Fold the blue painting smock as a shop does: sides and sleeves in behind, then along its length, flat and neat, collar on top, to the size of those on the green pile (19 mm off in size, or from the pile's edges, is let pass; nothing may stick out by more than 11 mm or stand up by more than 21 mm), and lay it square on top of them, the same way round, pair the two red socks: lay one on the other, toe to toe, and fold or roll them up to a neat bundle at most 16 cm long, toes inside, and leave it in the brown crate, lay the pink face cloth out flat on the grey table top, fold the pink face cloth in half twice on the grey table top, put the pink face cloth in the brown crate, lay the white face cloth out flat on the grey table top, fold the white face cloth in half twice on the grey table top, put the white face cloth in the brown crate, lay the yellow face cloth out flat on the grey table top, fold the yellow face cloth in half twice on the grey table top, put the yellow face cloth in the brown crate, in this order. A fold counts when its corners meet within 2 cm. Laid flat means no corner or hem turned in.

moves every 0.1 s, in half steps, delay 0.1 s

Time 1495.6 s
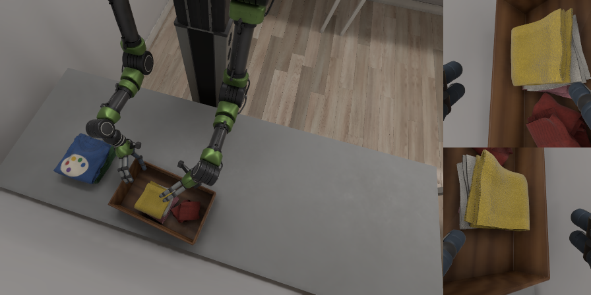C570 R408721299532554422482423439103t500439646i512559647m488560647e410681415 L449719280423553466529578556103t500561646i512440647m488440647e512678372

R503480527487500502500 L511484528491496507500
R503482529487500502500 L511484528491496505500
R503480529489500504500 L511486528489496504500
R503480527489500504500 L512486526489494504500
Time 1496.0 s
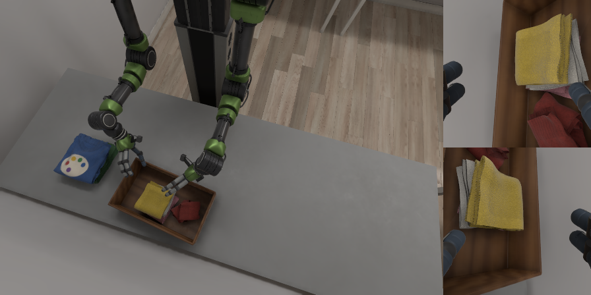C570 R408717304531548418484418446103t500439646i512559647m488560647e412682424 L451716285422548460525582551103t500561646i512440647m488440647e515681382

R503486519 L509490520493496505500
R502494511496500501500
hold
hold
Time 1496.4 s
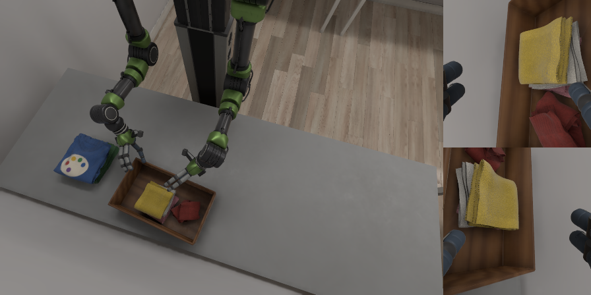C570 R408715307531545416485415449103t500439646i512559647m488560647e413682427 L452714288422545457522585549103t500561646i512440647m488440647e516681386

hold
hold
hold
R503490521496500501500 L511492520496498501500
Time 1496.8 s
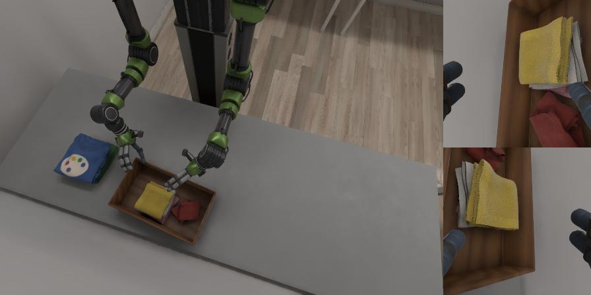C570 R408715307531545416485415449103t500439646i512559647m488560647e413682427 L452715288422545457522585549103t500561646i512440647m488440647e516681386

R505484541494500501500 L522484536493498503500
R505480556491500503500 L530480550491496503500
R506478560491500503500 L532476552491496503500
R504478558491500503500 L532478552491496503500
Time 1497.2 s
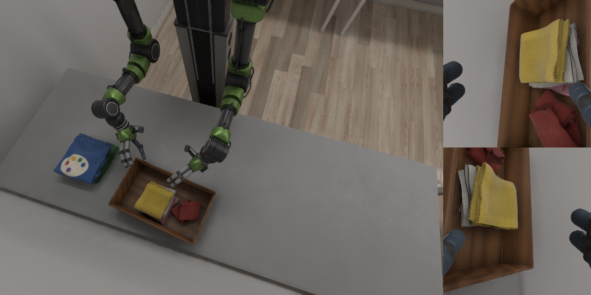C570 R409713312530543415486414452103t500439646i512559647m488560647e415682434 L455713292422543454520586546103t500561646i512440647m488440647e518682393

R505478556491500503500 L530480550491496505500
R505478554489500502500 L530480550491496505500
R505478556489500502500 L530480550491496505500
R506478558489500502500 L530480550491498505500
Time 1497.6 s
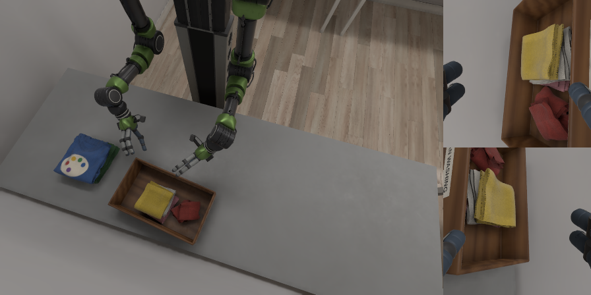C570 R410709323530538412487411457103t500439646i512559647m488560647e420680447 L461708303423538450517589542103t500561646i512440647m488440647e522682408

R506478558491500503500 L530480550491498505500
R507480556491500503500 L532480550491496505500
R505480552491500503500 L528480549491496503500
R504486537 L521486534
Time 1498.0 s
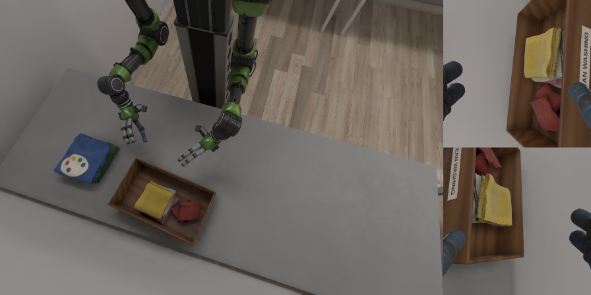C570 R410705332529534411489408461103t500439646i512559647m488560647e424678455 L466705310423534447514592538103t500561646i512440647m488440647e523680417

hold
hold
L500500500500500502500
hold
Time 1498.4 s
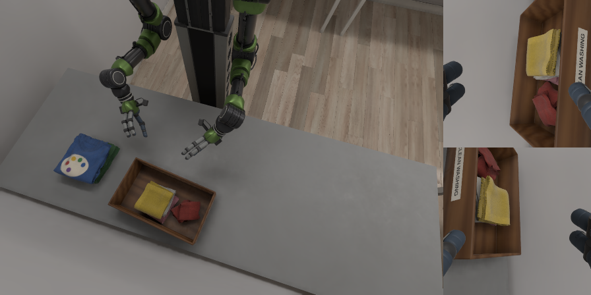C570 R411703337529532410489407464103t500439646i512559647m488560647e426676460 L469703314423532445513593535103t500561646i512440647m488440647e524679423

hold
hold
hold
hold
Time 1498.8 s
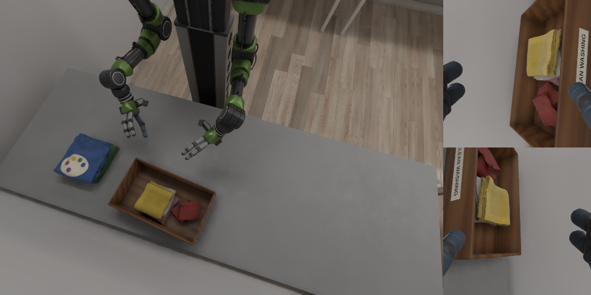C570 R411703337529532410489407464103t500439646i512559647m488560647e426676460 L468703314423532445513593535103t500561646i512440647m488440647e524679423

L500502500
hold
hold
hold
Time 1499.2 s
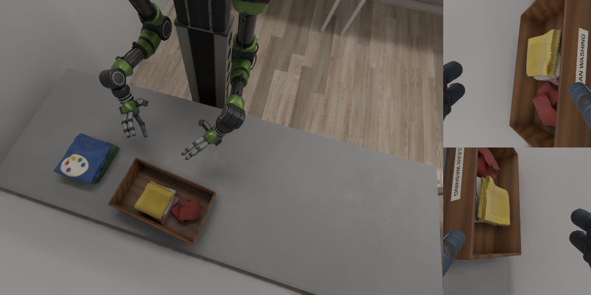C570 R411704337529532410489407464103t500439646i512559647m488560647e426676460 L468704314423532445513593535103t500561646i512440647m488440647e524679423

hold
hold
hold
hold
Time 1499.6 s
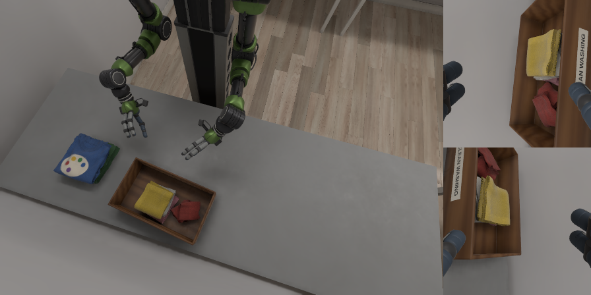C570 R411703337529532410489407464103t500439646i512559647m488560647e426676460 L468704314423532445513593535103t500561646i512440647m488440647e524679423

hold
hold
hold
hold
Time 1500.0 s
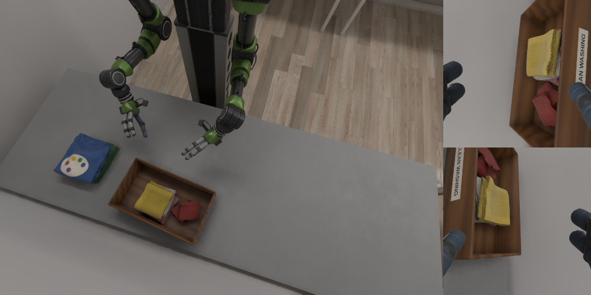C570 R411703337529532410489407464103t500439646i512559647m488560647e426676460 L468704314423532445513593535103t500561646i512440647m488440647e524679423

done
